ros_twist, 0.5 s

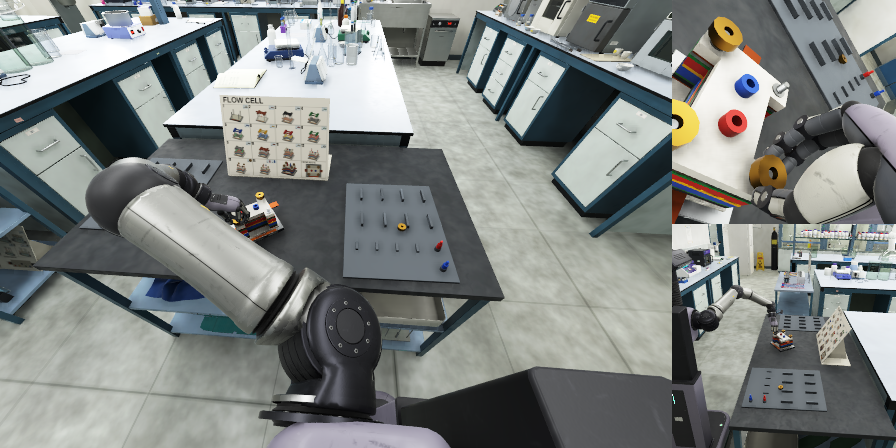R 379 -514 98, 0 0 -100, -96 -29 0, 17, tips 11 24 104, 20 54 105, 5 53 104, -9 37 47. Base. Head -86 49. Camera 57 -80 604, 5 -66 -75, -100 -7 0

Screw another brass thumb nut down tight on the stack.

twist: {linear: {x: 0.000, y: 0.000, z: 0.000}, angular: {x: 0.00, y: 0.00, z: -0.04}}
gripper: {position: 0.002}
thumb: {thumb_x: 0.002, thumb_y: -0.001, thumb_z: -0.002}
index: {index_x: 0.000, index_y: 0.000, index_z: 0.000}
middle: {middle_x: -0.001, middle_y: 0.002, middle_z: 0.001}
ring: {ring_x: 0.000, ring_y: 0.000, ring_z: 0.000}
cmd_vel: {linear: {x: 0.000, y: 0.000}, angular: {z: 0.000}}
head: {pan: 0.00, tilt: 0.00}
